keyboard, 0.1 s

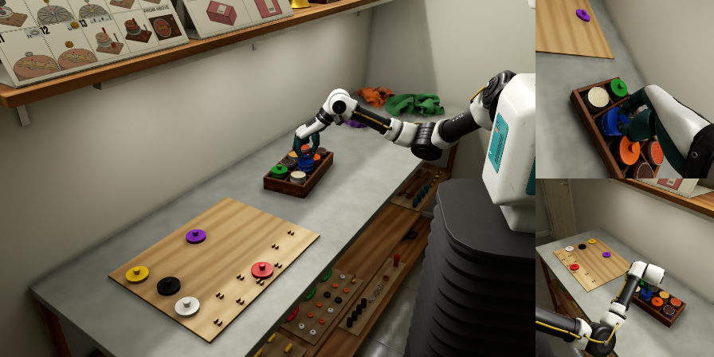R 125 686 1358, -1 100 2, -100 -1 -6, 9, tips 14 34 123, 23 58 125, 5 57 125, -10 43 56, -22 42 51. Base. Camera 792, -1 50 87, 100 1 0

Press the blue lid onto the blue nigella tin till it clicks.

> x9
